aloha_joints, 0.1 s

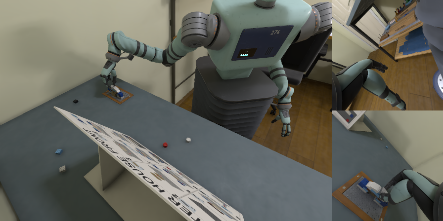R joints -34 13 89 121 99 -105 20, 14 -615 856, 0 0 -100, 68 -74 0, 3, tips 13 28 104, 13 52 105, 5 37 53. L joints -42 14 -13 120 5 -33 21, 174 250 571, -1 0 -100, -100 0 1, 81, tips 13 10 103, 18 -89 104, 3 -90 105. Torso joints 176. Base. Camera 692 -418 1286, -73 6 -68, 12 99 -4
[-0.737, 0.244, -0.223, 2.092, 0.092, -0.572, 0.358, 1.00, 0.013, 0.010, 0.103, 0.018, -0.089, 0.104, 0.003, -0.090, 0.105, -0.595, 0.225, 1.553, 2.108, 1.724, -1.830, 0.351, 0.04, 0.013, 0.028, 0.104, 0.013, 0.052, 0.105, 0.005, 0.037, 0.053, 0.176, 0.000, 0.000, 0.000]

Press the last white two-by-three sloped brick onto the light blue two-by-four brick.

[-0.737, 0.244, -0.223, 2.092, 0.092, -0.572, 0.358, 1.00, 0.013, 0.010, 0.103, 0.018, -0.089, 0.104, 0.003, -0.090, 0.105, -0.595, 0.223, 1.550, 2.113, 1.722, -1.830, 0.355, 0.00, 0.014, 0.041, 0.100, 0.015, 0.039, 0.101, 0.005, 0.037, 0.053, 0.176, 0.000, 0.000, 0.000]
